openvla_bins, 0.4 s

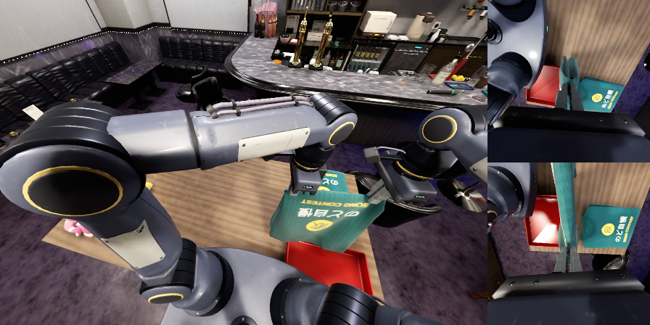R 339 91 424, 0 65 76, 11 -75 65, 4. L 134 74 439, 0 64 77, 11 -76 64, 5. Base. Camera 819, 0 -65 -76

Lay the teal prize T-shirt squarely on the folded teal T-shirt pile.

131 127 130 128 128 128 0 131 127 130 128 128 128 0 172 64 115
